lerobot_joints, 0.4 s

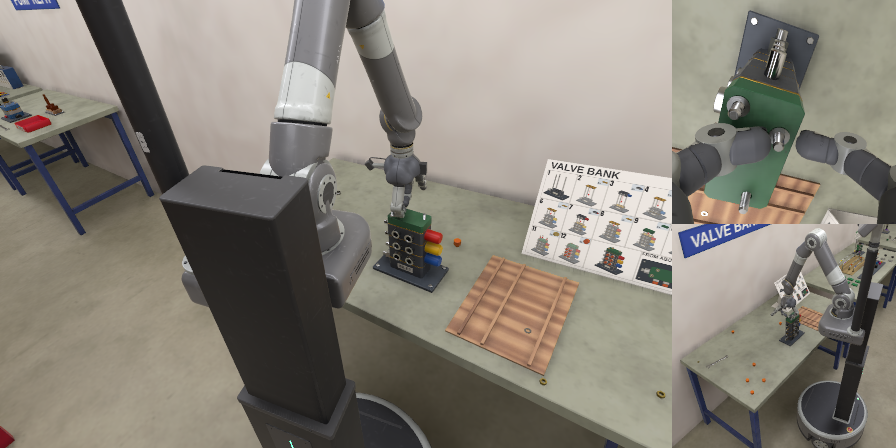R joints 2 27 -9 130 3 27 -29, 455 -73 204, 0 0 -100, 100 4 0, 17, tips 0 -22 158, 30 120 161, 0 19 161, -30 118 163. Torso joints 937. Base. Camera -457 -360 860, 71 40 -59, 41 -90 -12
{"j1.pos": 1.8, "j2.pos": 26.8, "j3.pos": -9.5, "j4.pos": 130.2, "j5.pos": 3.5, "j6.pos": 27.1, "j7.pos": -28.7, "grip.pos": 11, "thumb_x.pos": 0.0, "thumb_y.pos": -21.6, "thumb_z.pos": 158.2, "index_x.pos": 30.3, "index_y.pos": 119.7, "index_z.pos": 161.4, "middle_x.pos": 0.0, "middle_y.pos": 18.8, "middle_z.pos": 160.6, "ring_x.pos": -30.3, "ring_y.pos": 117.9, "ring_z.pos": 162.8, "t1.pos": 937.2, "forward.pos": 0.0, "left.pos": 0.0, "turn_left.pos": 0.0}

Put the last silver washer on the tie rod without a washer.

{"j1.pos": 1.5, "j2.pos": 25.9, "j3.pos": -9.8, "j4.pos": 130.2, "j5.pos": 3.0, "j6.pos": 28.1, "j7.pos": -28.6, "grip.pos": 17, "thumb_x.pos": 0.0, "thumb_y.pos": -27.6, "thumb_z.pos": 158.3, "index_x.pos": 30.3, "index_y.pos": 124.8, "index_z.pos": 156.7, "middle_x.pos": 0.0, "middle_y.pos": 25.4, "middle_z.pos": 160.6, "ring_x.pos": -30.3, "ring_y.pos": 123.7, "ring_z.pos": 157.9, "t1.pos": 937.3, "forward.pos": 0.0, "left.pos": 0.0, "turn_left.pos": 0.0}
